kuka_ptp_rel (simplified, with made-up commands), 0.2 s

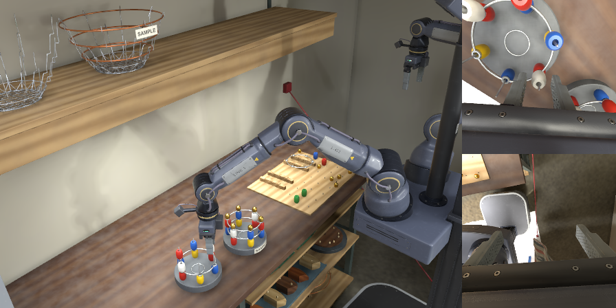R joints -17 -19 -22 103 -27 93 -6, 279 -375 378, 0 0 -100, 0 -100 0, 110. L joints 39 44 -25 63 7 59 -15, 393 653 88, -1 0 -100, 69 -73 0, 36. Torso joints 565. Base. Camera -429 1287 993, 65 -59 -48, -69 -73 -4

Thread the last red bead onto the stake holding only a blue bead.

L: PTP_REL {A1 -1.93, A2 -3.42, A3 -0.73, A4 0.85, A5 -1.06, A6 2.70, A7 0.92}
